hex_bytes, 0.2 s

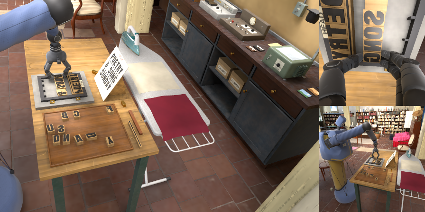R -448 999 1331, 0 100 1, -92 1 -40, 47, tips 0 -35 176, 15 34 178, -15 34 178. Base. Camera 1917, 12 64 76, 98 -18 0

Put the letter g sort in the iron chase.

800800800800800800AC58007C680180083780280082A801800800800
